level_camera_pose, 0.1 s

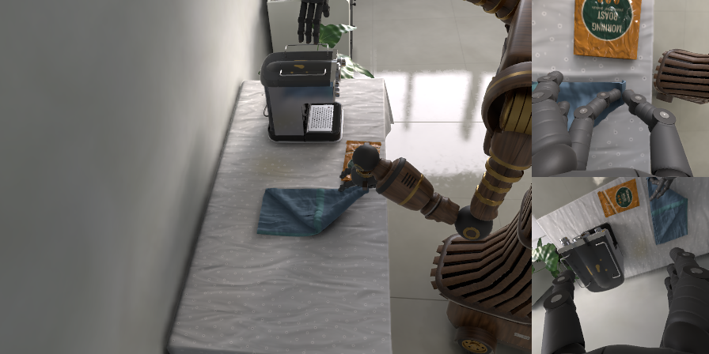R 59 770 1357, 0 100 0, -42 0 -91, 126, tips 0 -75 145, 23 74 147, 0 74 147, -23 74 147. L 179 1226 1122, 8 91 40, 98 1 -22, 0, tips 0 11 146, 23 -82 143, 0 -6 148, -23 -82 143. Camera 1290, -9 71 70, 99 12 0
R515693589500600500458500409126t500500500i500500500m500500500r500500500 L545807531508591540598501478000t500500500i500500500m500500500r500500500

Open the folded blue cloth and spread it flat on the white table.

L548811530512591539596500471000t500491496m500513494
